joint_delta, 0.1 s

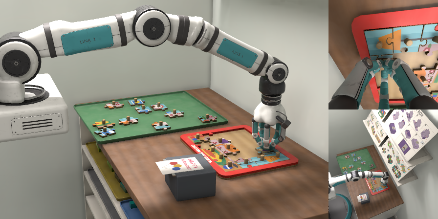R joints 6 73 44 3 61 -129, 792 -65 792, 3 5 -100, -52 85 3, 5, tips 0 -10 145, 8 -3 145, 6 7 146, -4 12 147, -11 -8 147. Torso joints 662. Base. Camera -10 -1254 1423, 33 88 -34, 93 -36 0

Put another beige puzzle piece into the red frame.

R500504496500501500495t500504498i495502497m496495497r503494497l506503497
